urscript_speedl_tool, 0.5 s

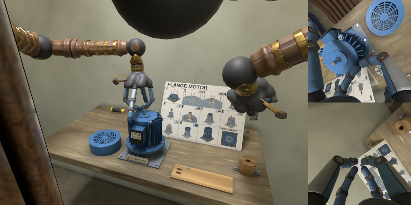R 358 281 628, 53 57 62, -84 27 47, 19, tips 0 -19 179, 19 0 178, 0 19 178, -20 0 178. L -78 377 807, 1 98 -18, -98 4 18, 3, tips 0 11 163, 140 0 163, 0 -12 163, -140 0 163. Base. Camera 569, -1 39 92, 100 2 0

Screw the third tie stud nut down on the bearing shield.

speedl(in_tool([0.000, 0.000, 0.000, 0.00, 0.00, 0.00]), a=5) # right
rq_move(230) # right
set_thumb([0.000, 0.000, 0.000]) # right
set_index([0.000, 0.000, 0.000]) # right
set_middle([0.000, 0.000, 0.000]) # right
set_ring([0.000, 0.000, 0.000]) # right
speedl(in_tool([0.002, 0.000, 0.001, -0.05, -0.06, 0.62]), a=5) # left
rq_move(255) # left
set_thumb([0.000, 0.000, 0.000]) # left
set_index([0.000, 0.000, 0.000]) # left
set_middle([0.000, 0.000, 0.000]) # left
set_ring([0.000, 0.000, 0.000]) # left
set_base([0.000, 0.000, 0.000])
